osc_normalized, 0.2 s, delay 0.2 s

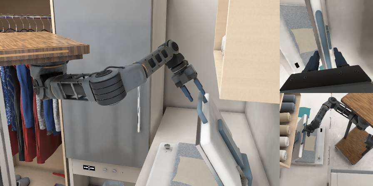R 819 -359 442, 41 -40 -82, 59 -57 57, 48. Camera 32 -1166 797, 51 81 -30, 85 -53 1

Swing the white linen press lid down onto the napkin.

[0.021, -0.021, -0.038, 0.003, 0.002, 0.000, 0.71]
